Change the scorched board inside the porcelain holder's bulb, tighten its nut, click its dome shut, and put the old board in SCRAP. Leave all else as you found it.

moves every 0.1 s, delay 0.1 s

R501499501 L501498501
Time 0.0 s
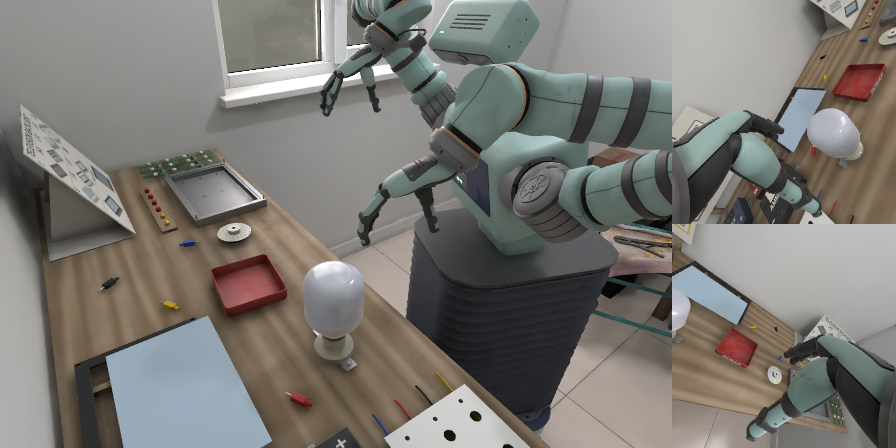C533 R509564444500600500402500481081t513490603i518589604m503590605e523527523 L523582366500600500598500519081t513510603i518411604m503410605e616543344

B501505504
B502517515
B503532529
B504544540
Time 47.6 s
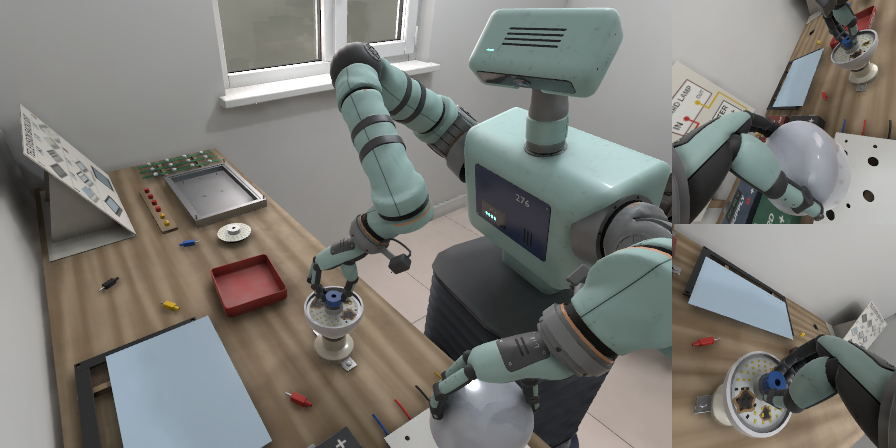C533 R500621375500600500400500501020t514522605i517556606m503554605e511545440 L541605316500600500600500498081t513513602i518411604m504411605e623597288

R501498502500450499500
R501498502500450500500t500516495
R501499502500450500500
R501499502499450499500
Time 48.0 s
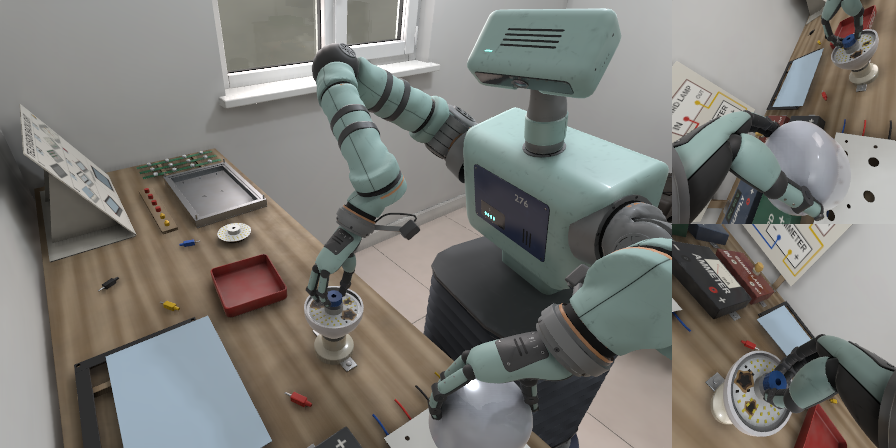C533 R501621375499600501428500431020t513523605i517556606m503555605e503548457 L540605316500600500600500498081t513513602i518411604m504411605e623597288

R500498502499456499500
R499498501499465499500
R500497501499478499500
hold
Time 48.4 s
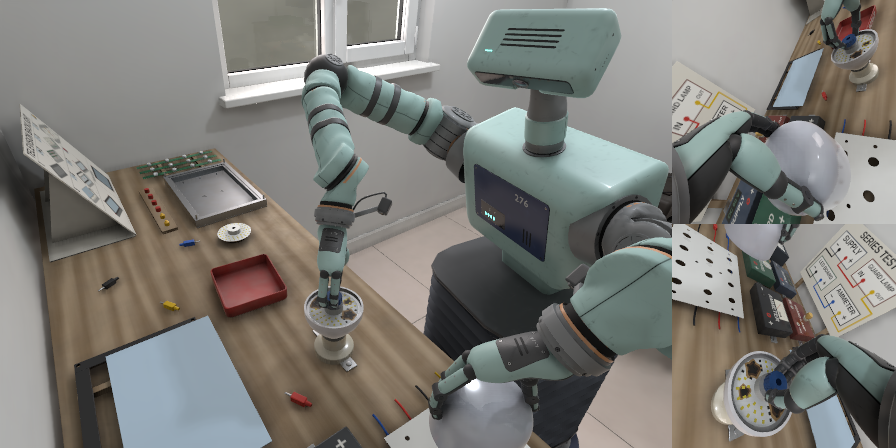C533 R501621375500600500480500402020t512523604i518556606m503555605e498555468 L541605316500600500600500498081t513513602i518411604m504411605e623597288

R500497501500499500500t501513497i500489497
Rt501510497i500491497m501496499
hold
Rm500497499
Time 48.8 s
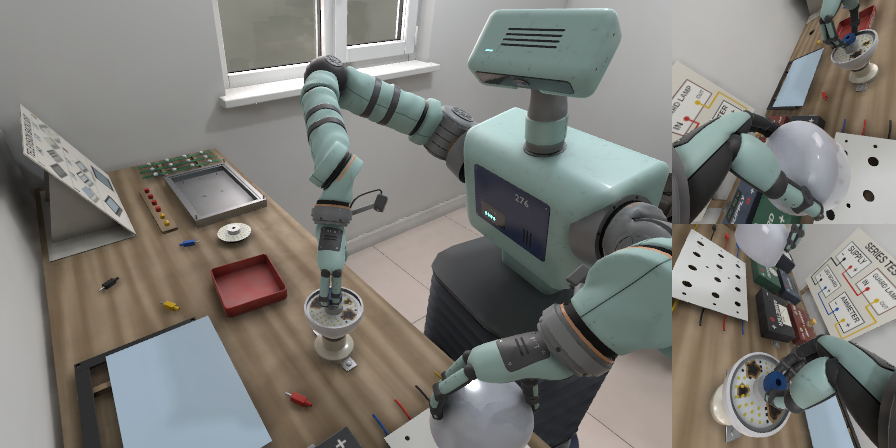C533 R501620375500600500484500401020t512523605i518556605m504555605e497556469 L541605316500600500600500498081t513513602i518411604m504411605e623597288

Rt502512497i499492498
R501499502
R501497502
R501491502500501500500
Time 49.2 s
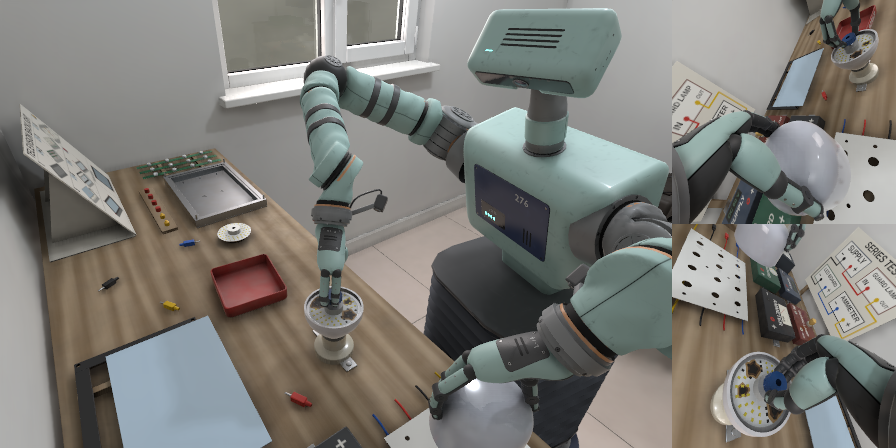C533 R501620375500600500484500401020t512522604i518556605m503555605e497556469 L541605316500600500600500498081t513513602i518411604m504411605e623597288

R499485504500503500500
R492486516500507500500
R486490530500510500500
R480494541500512500500
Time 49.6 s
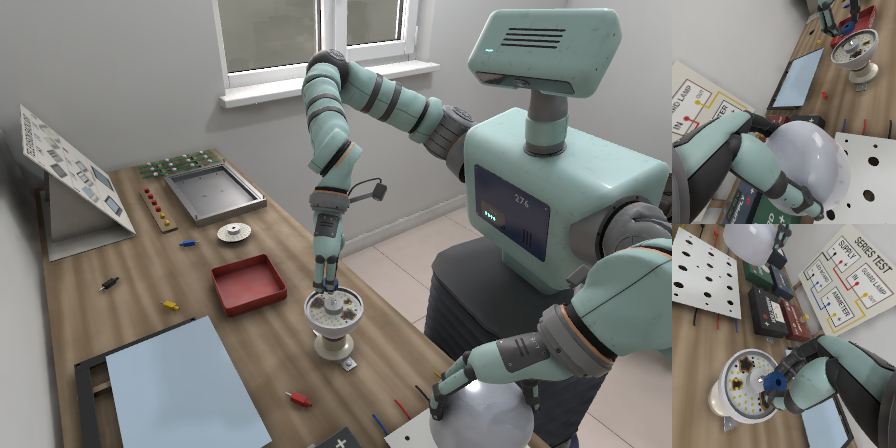C533 R498615380500600500476500403020t512522604i518556605m503555605e498553473 L541605315500600500600500498081t513513602i518411604m504411605e623597288

R477501546500513500500
R478512542500514500500t502514496i499490497m501497499
R483523533500515500500t502516496i499489497m501496499
R491533519501515500500t502514496i500490497
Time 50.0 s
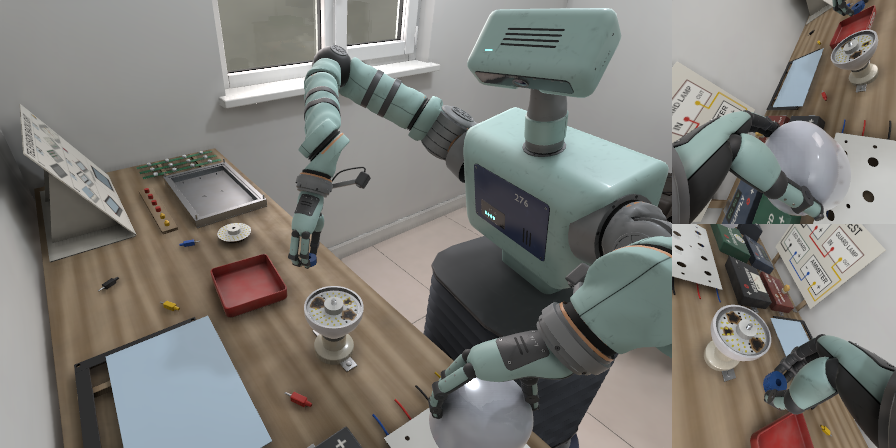C533 R488619398500600499456499410020t512523604i517556605m504555605e501554490 L541605316500600500600500498081t513513602i518411604m504411605e623597288

R497539507501514500500t502512497i500491498m500497499
R500541502500513500500t501511497
R501540501500512501500t501513497
R501536501500511501500t501514496i499489496m500496498e490519483
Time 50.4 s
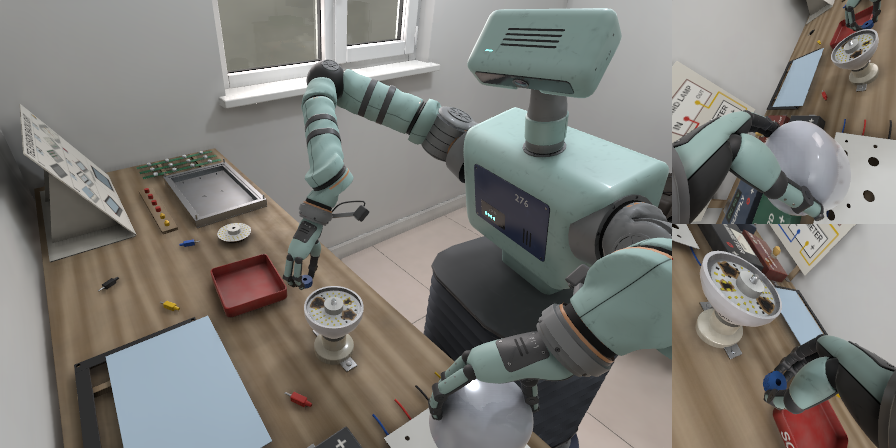C533 R487636401500600500438500421020t513523604i518556606m504555605e497562489 L541605316500600500600500498081t513513602i518411604m504411605e623597288

R501531501500509500500t501513497i499490497m500497499
R501520500500505500500t501511497i500491497
R501511501500502500500t501508498i500494498m500498499
R501505501t500503500i500498500m500499500
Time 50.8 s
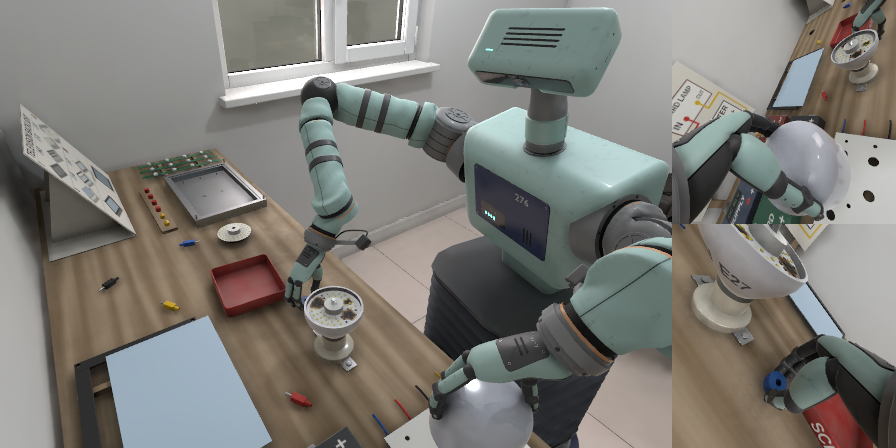C533 R487649401500600500430500429020t513522605i518556605m504555605e494569484 L541605316500600500600500498081t513513602i518411604m504411605e623597288

Rt500499500i500501500m500501500 Lt498480503i498528503
R501499501t500499500i500501500m500502500
Rt500499500i500502500m500502500
Rt500498500i500503500m500503500
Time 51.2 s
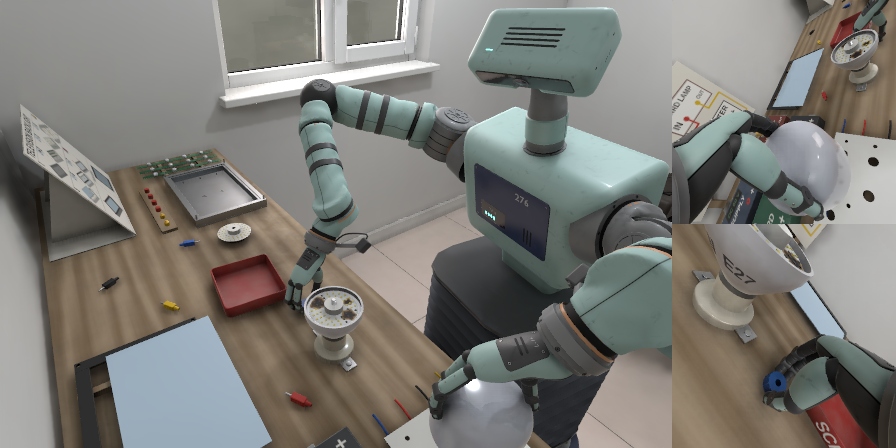C533 R487650401500600500430500429024t512520605i518557605m503556605e493570483 L541605316500600500600500498081t513513602i518411604m504411605e623597288

Rt500494500i500506500m500506500
Rt500490500i500510500m500511500
hold
R500498500
